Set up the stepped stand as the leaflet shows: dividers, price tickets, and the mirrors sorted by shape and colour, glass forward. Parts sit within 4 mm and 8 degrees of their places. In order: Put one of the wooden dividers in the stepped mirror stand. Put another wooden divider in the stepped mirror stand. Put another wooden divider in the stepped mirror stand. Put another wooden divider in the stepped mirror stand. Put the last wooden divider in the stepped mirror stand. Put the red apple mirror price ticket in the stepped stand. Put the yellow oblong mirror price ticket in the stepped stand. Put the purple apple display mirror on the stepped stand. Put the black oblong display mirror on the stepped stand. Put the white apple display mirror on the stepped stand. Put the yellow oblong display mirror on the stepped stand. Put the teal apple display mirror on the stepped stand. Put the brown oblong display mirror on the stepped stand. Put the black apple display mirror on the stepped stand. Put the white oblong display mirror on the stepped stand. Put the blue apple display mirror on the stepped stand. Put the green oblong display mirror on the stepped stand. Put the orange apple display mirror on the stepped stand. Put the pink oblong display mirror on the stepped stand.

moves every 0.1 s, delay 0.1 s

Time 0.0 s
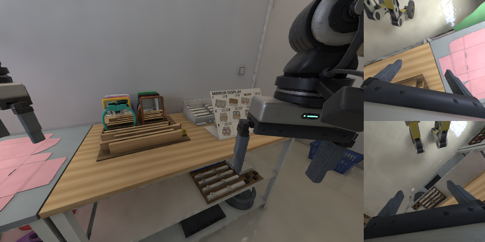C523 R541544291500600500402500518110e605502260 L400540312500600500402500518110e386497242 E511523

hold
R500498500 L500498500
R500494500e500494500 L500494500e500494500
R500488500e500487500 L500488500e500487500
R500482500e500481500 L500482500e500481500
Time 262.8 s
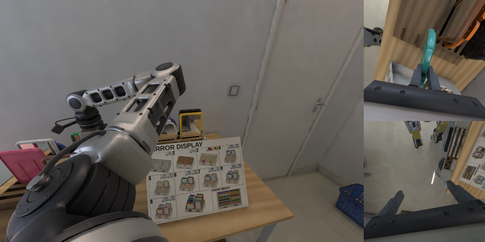C525 R575543245500600500441500581110e600502179 L420582343500600500459500591015e490511339 E555525

L500499500
hold
hold
hold
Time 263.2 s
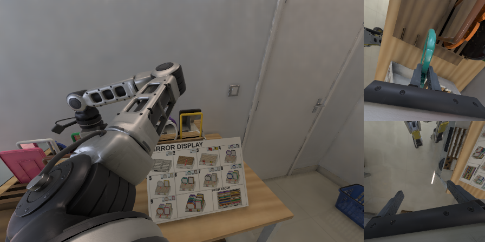C525 R575543245500600500442500581110e600502179 L420582343500600500459500591015e491511339 E555525

L501498501
L505492506
L511484513
L518474520
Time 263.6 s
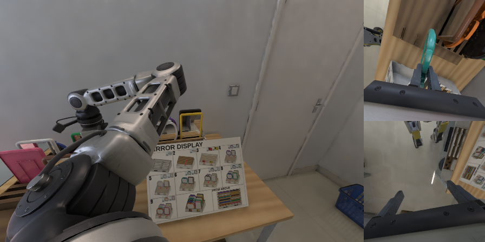C525 R575543245500600500442500581110e600502179 L421581344500600500459500591015e492511339 E555525

L523467525500501500500
L526464527500508500500
L526465527500516500500
L524467525500525500500
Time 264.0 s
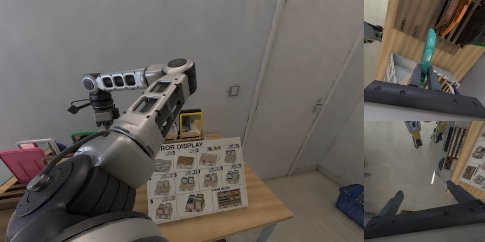C525 R575543245500600500442500581110e600502179 L430568354500600500463500593015e499509334 E555525

L522470522501532499500
L520473519501536499500
L519475517500536500500
L518477517500536500500
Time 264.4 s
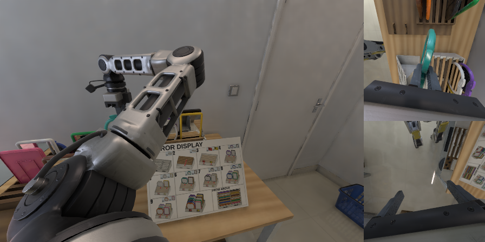C525 R575543245500600500442500581110e600502179 L440555364500600500507500600015e503502329 E555525

L517479517500536500500
L516483516500536499500
L515488515500536499500
L514494515501536500500
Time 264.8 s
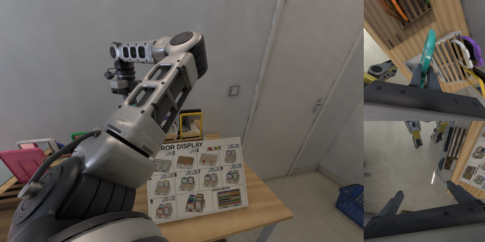C525 R575543245500600500442500581110e600502179 L447546371500600499557501582015e502497326 E555525

L514498515501536500500
L514501516501536500500e495493497
L514502516500536500500e493493498
L513503516500536500500
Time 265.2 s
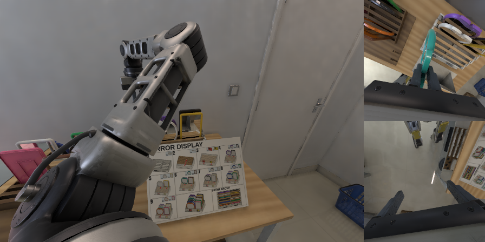C525 R575543245500600500442500581110e600502179 L453544378500600500591500541015e501494324 E555525

L513503516500535499500
L513504516500535499500
L513506517501536500500
L512512517501536500500
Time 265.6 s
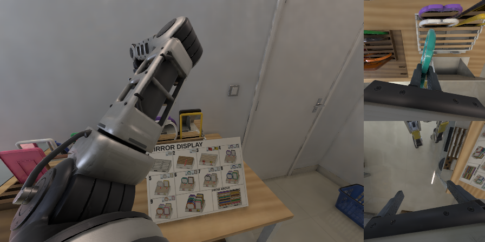C525 R575543245500600500442500581110e600502179 L459546385500600500599500489015e498493325 E555525

L512519518500536500500
L512525520500536500500
L512529521500536500500
L512531522500536499500
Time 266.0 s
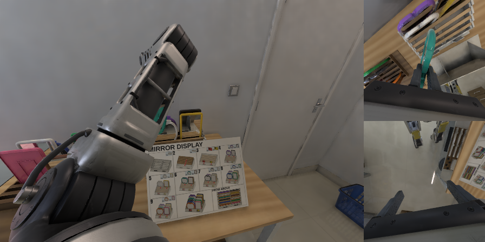C525 R575543245500600500442500581110e600502179 L464554393500600500579500439015e495495328 E555525

L511532523500535499500
L509531523501530500500
L507528521501525500500
L506521516500518500500
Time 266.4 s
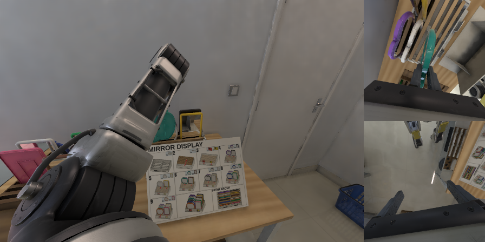C525 R575543245500600500442500581110e600502179 L468567403500600500540500408015e491503335 E555525

L503514511500511500500
L502506505501506500500
L500501501
hold
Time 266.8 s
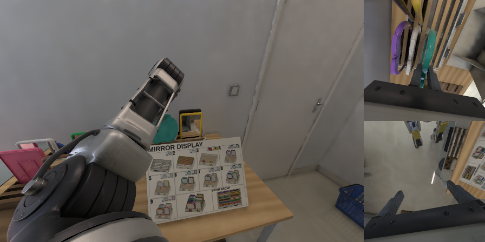C525 R575543245500600500442500581110e600502179 L470574408500600500521500402015e488509339 E555525

hold
hold
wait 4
L500500499499500500500
hold
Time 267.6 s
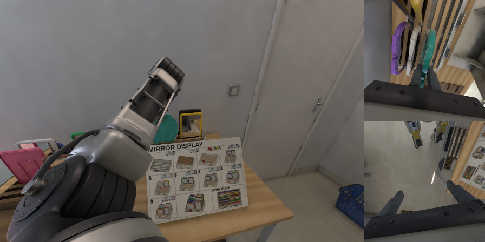C525 R575543245500600500442500581110e600502179 L470574408500600501521501402015e489509339 E555525

hold
hold
L498492493500492500500
L497484485500484500500
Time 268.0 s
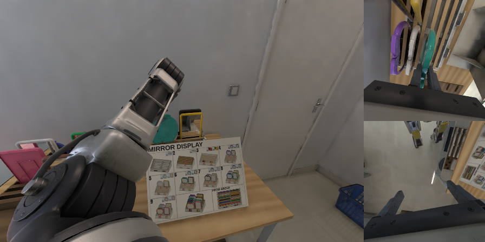C525 R575543245500600500442500581110e600502179 L470574407500600500522500403015e488509339 E555525

L496476478501475500500
L495472474500469500500
L495471474500465500500
L495473475499463500500
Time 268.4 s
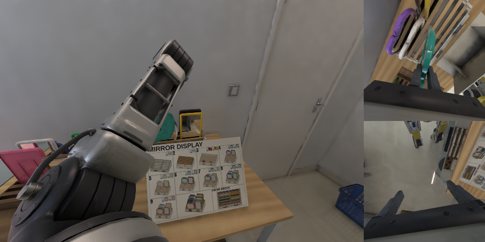C525 R575543245500600500442500581110e600502179 L468564398500600500558500419015e494501332 E555525

L495475477499463500500
L495476478500463501500
L496477478500463501500e511490485
L497478479500463500500
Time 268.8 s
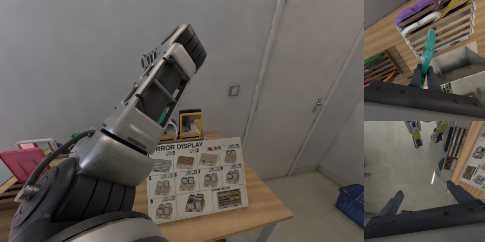C525 R575543245500600500442500581110e600502179 L466553388500600501592501462015e500495325 E555525

L496480480499464500500
L497483483499464500500
L500492493500463500500
L502501503500463500500
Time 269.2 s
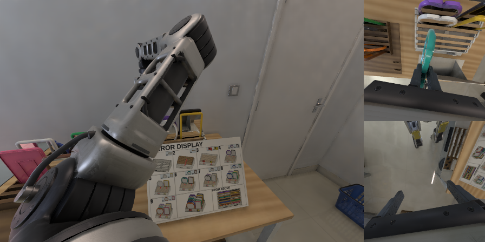C525 R575543245500600500442500581110e600502179 L465545380500600500599500515015e504493320 E555525

L504511513499464500500
L505518518500464500500
L505522520500463500500
L505523521500463500500
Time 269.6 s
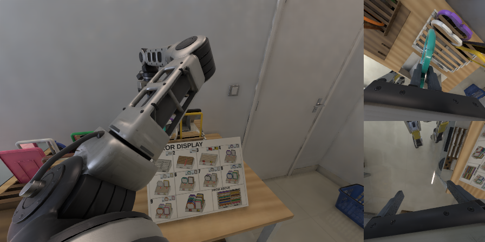C525 R575543245500600500442500581110e600501179 L467550386500600500577500564015e506500325 E555525

L505524522500463500500
L505524523500463500500
L505525524500463500500
L505526525501464500500
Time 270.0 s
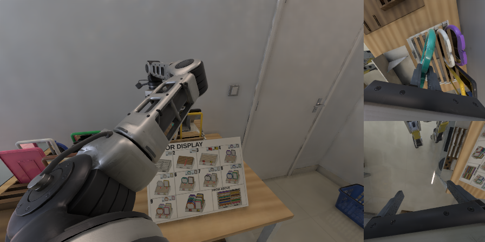C525 R575543245500600500442500581110e600502179 L469561395500600499532500595015e505510332 E555525

L506525524501468500500
L505523521500473500500
L504518516500480500500
L502512511500487500500
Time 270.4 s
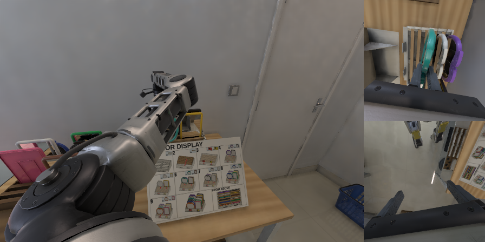C525 R575543245500600500442500581110e600502179 L471571405500600499488501599015e500519338 E555525

L501505506500493500500
hold
hold
hold
hold
